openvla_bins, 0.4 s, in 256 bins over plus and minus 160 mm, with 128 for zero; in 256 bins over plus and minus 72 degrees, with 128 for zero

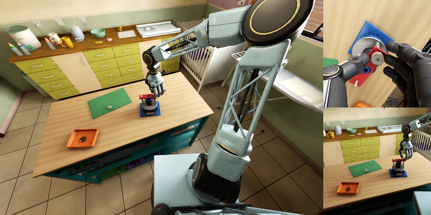R -49 -108 825, 0 60 80, 63 62 -47, 30, tips 0 -28 176, 30 25 178, 0 25 178, -30 26 178. Camera 784, 0 -61 -79

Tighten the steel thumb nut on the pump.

128 128 128 128 123 122 41 128 128 128 128 128 128 128 127 128 128 128 128
